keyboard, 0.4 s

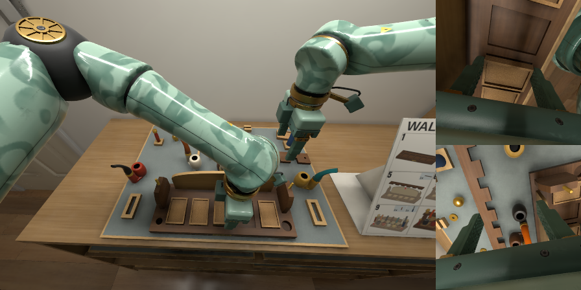R 177 301 286, 0 100 0, -3 0 -100, 78. L 28 409 156, -12 99 1, -3 0 -100, 68. Base. Camera 465, 0 73 68, 100 0 0

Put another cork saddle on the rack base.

L> f10 x6
